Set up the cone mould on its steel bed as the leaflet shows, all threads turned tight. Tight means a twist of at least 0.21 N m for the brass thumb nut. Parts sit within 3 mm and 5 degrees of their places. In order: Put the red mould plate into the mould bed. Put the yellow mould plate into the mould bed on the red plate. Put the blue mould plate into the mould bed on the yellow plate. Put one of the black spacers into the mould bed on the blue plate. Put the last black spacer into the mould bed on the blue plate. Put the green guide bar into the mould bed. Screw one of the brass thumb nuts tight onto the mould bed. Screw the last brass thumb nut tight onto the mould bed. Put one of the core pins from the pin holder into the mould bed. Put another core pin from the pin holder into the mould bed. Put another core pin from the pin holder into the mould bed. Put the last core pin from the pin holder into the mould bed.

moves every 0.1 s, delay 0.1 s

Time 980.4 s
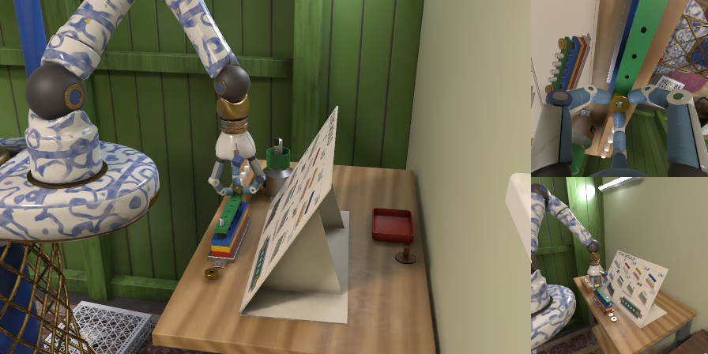C525 R484646549502600500410502544026t500479632i519511633m483510633e435524577

Rt500497500i501501499m497502500
hold
R500500499500496500500
R500500499500477500500i501501500m499501500
R500500500499456500500
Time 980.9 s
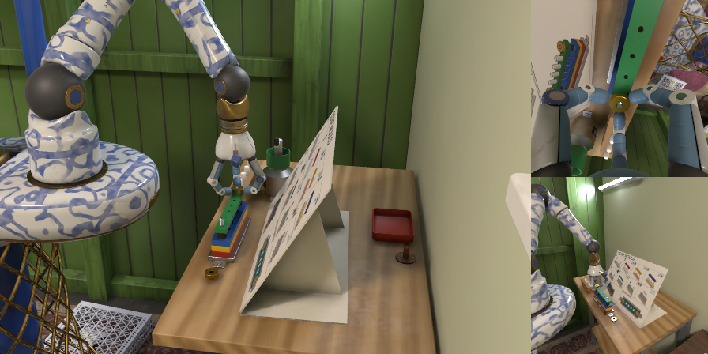C525 R484647549502600500408502538032t500475632i520512632m480512633e435523575

R500500500499446500500
R499500500499444500500i501500500m499500500
R500499499499443500500
R500499500499444499500
R500500500499444499500
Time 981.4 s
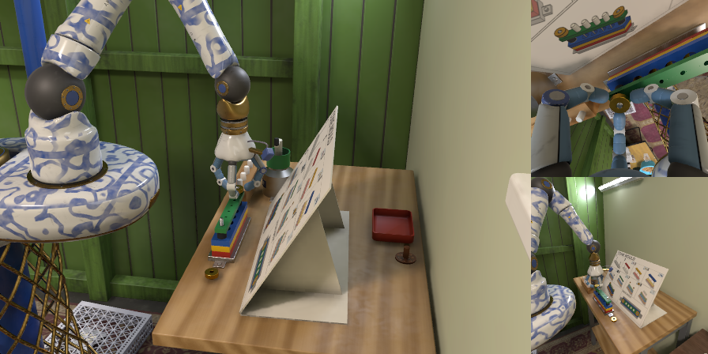C525 R484647549501600500418501442033t500475632i521512632m479512633e438517565

R500500500499444500500
R500499500499444500500
R500499499499444499500
R500500499499444499500
R500500500499444500500
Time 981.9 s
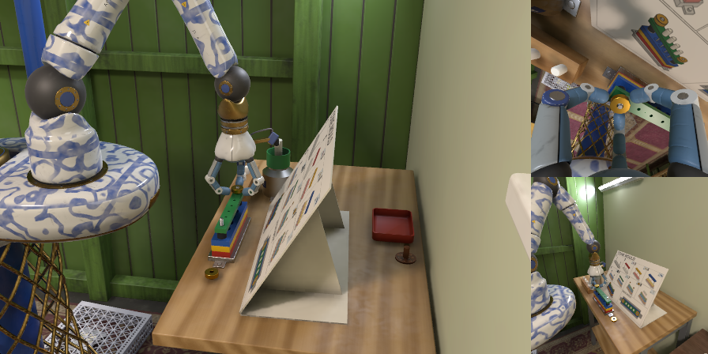C525 R484646549502600500498500400033t500475632i521512632m478512633e440514557

R500500500499444500500
R500500500499444500500
R499500500499444500500
R500499500499445500500
R500499499499444500500e502499488
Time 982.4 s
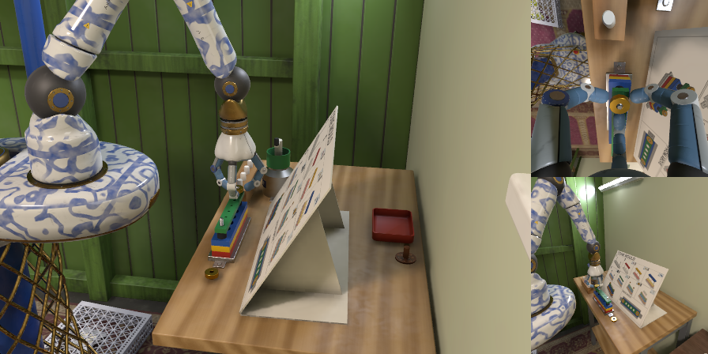C525 R483647549502600500591499458033t500475632i521512632m478512633e443512546

R500500499499444500500
R500500500499445500500
R500500500499445500500
R500500500499444500500
R500500500499444500500
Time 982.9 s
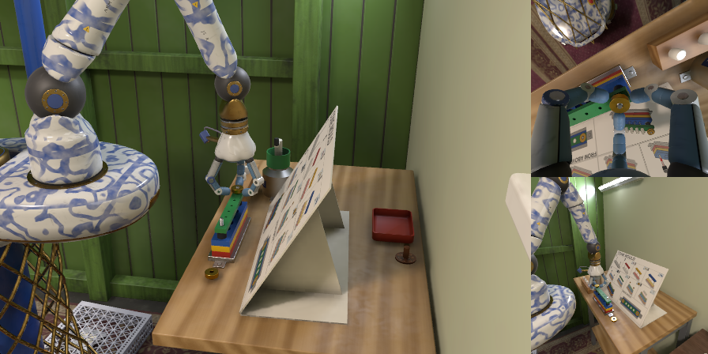C525 R484647549501600500582499557033t500475632i521512632m478512633e444512538

R500500500499443500500
R499500500499444500500
R499500500499445500500
R500500500499444500500
R500500499499444500500
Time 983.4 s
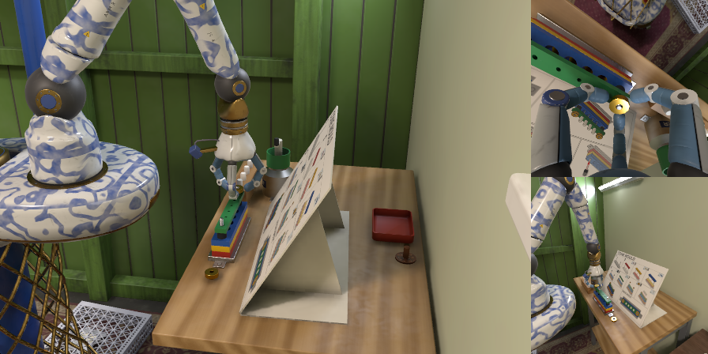C525 R483647549501600500491500600033t500475632i521512632m478512633e447513530

R500500499499444500500
R500500500499445500500
R500500500499445500500t500503500i498499500m503499499
R500500500499444500500t500509500i493496500m508496499
R500500500500448500500t500501500i498499499m503499499
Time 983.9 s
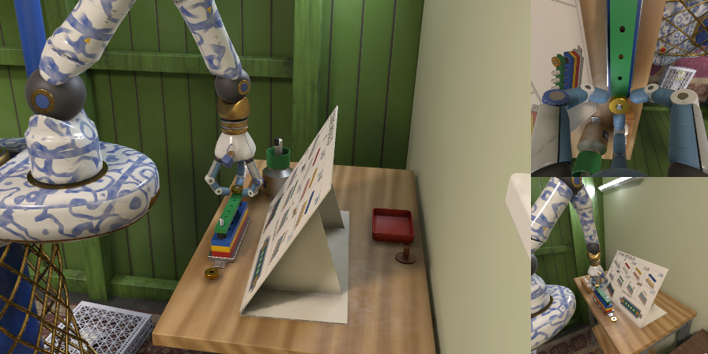C525 R484647549501600500410501543031t500477632i520512632m480512633e449515520

R500500500500467500500t500505497i491495495m508495495
Rt500510492i486492489m515492488
R499500500500498500500t500515490i481489485m520489484
Rt500510495i487492491m515492490
Rt500508496i489494493m513494492
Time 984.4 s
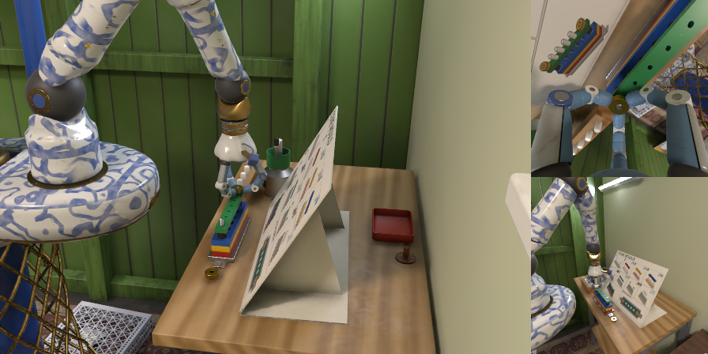C525 R484647549501600500400501504021t500481631i515509630m483509631e450516517

hold
hold
R500499499500523500500
R500499500501547500500
R500499500501557500500t500509495i488494492m514492491
R500499499501557500500t500511493i485493489m515491489
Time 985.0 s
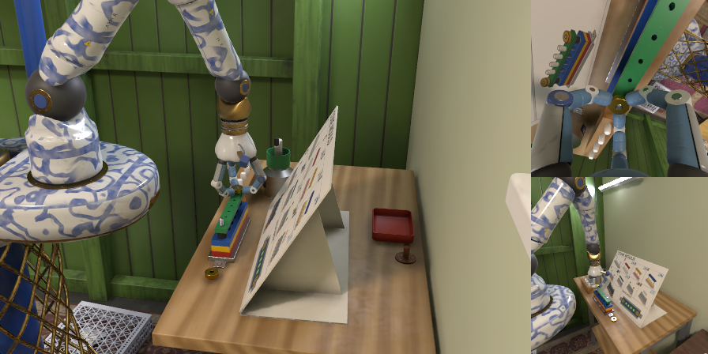C525 R484647549501600501411501546021t500481631i516508631m484509631e449515522

R500499499501556500500t500512492i483492488m517490487
R500498500501556500500t500512492i483491487m518489486
R500498500501556500500
R500498500501556500500
R500498499501556500500e495497519
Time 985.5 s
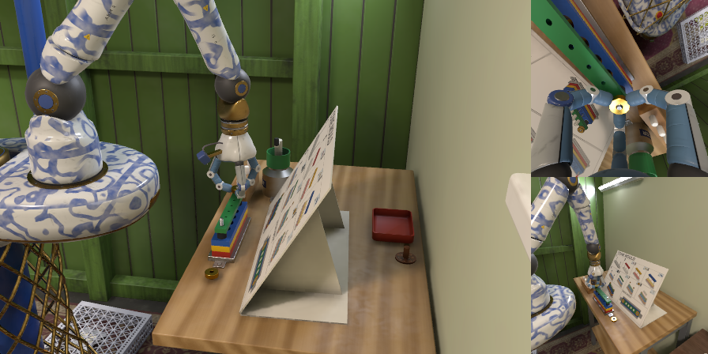C525 R484647549502600500496500600021t500482631i516509630m484509631e446513531

R500498500501556500500
R500498500501556500500
R500498499501556500500
R499498500501556500500
R499498500501556500500
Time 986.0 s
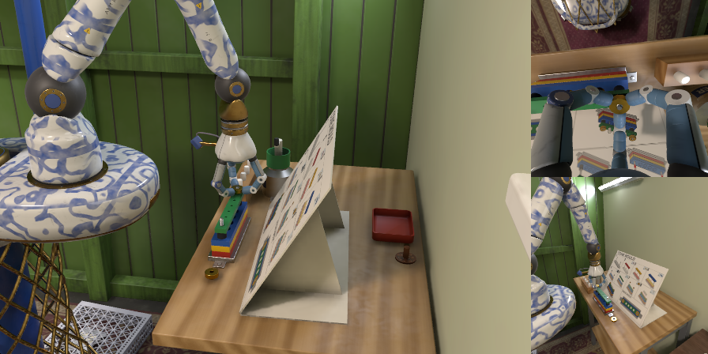C525 R484647549501600500584499554021t500482631i516509631m484510631e444512540

R500498500501556500500
R500498500501556500500i482492486
R500498500501556500500
R500498500501552500500
R500498500501533499500
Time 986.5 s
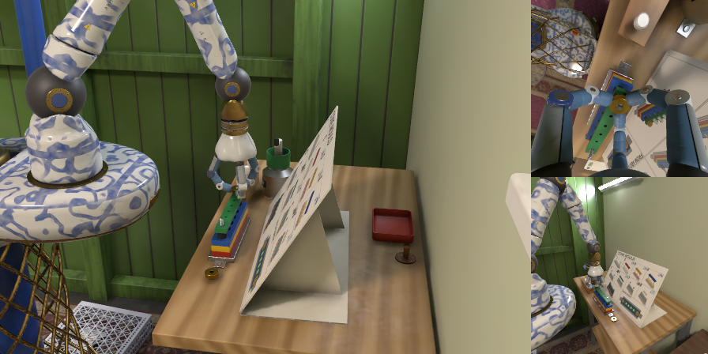C525 R484647549501600500589499454021t500482631i516509631m484509631e443513548

hold
R500498500500502500500t500510494i483493488m515489488
Rt500508496i486495491m512491491
Rt500510494i484494489m514490489
R499498500t500511493i483492487m516489487
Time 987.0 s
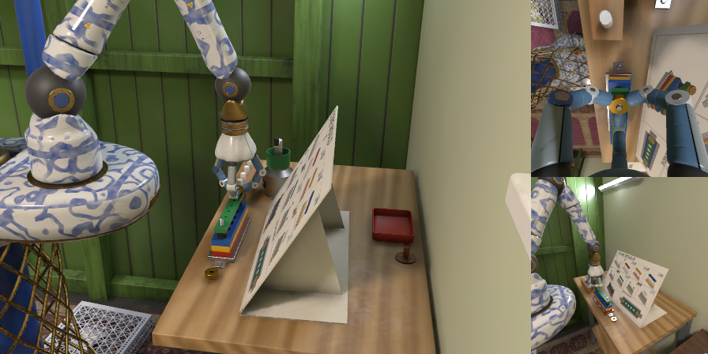C525 R484647549501600500578499438021t500481631i516509631m484509631e442513549

Rt500512492i482491486m517489486
R499498500500507500500
R499498500501521500500
R500498500501532500500t500511494i483493488m515490488
R500498500500535500500t500508495i486495490m512491490
R500498500500535500500i487495491m511491491
